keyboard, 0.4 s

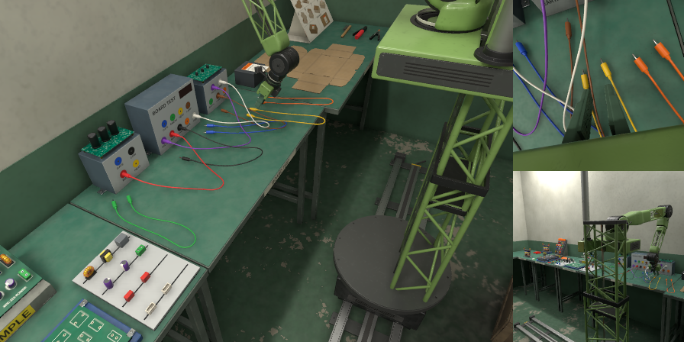R -29 740 1279, -43 87 24, 47 0 88, 22. Base. Camera 790, -3 65 76, 100 5 0

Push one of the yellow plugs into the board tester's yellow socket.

> a1 f2 s12 x4
